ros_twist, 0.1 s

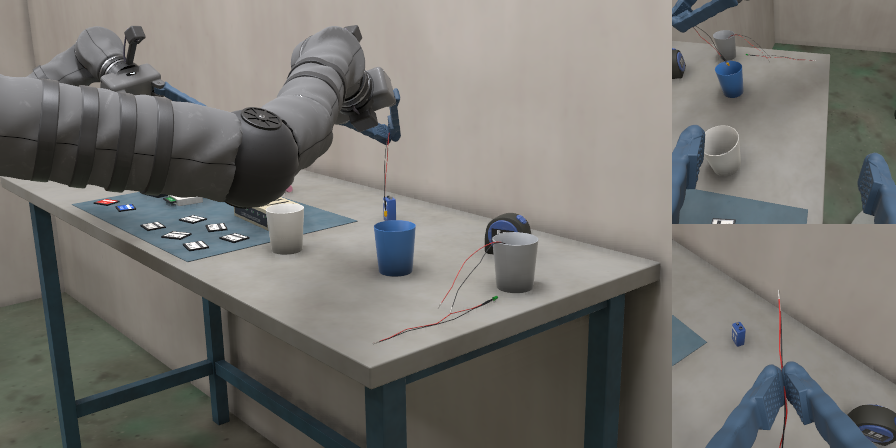R 750 140 1057, 63 57 -52, 77 -55 33, 0. L 457 341 1065, 35 -81 -46, -94 -32 -15, 124. Camera 141 -1103 1296, 37 89 -27, 92 -39 -4

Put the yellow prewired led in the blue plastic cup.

right_twist: {linear: {x: 0.031, y: -0.007, z: -0.086}, angular: {x: -0.20, y: 0.08, z: 0.00}}
right_gripper: {position: 0.000}
left_twist: {linear: {x: 0.000, y: 0.000, z: 0.000}, angular: {x: 0.00, y: 0.00, z: 0.00}}
left_gripper: {position: 0.124}
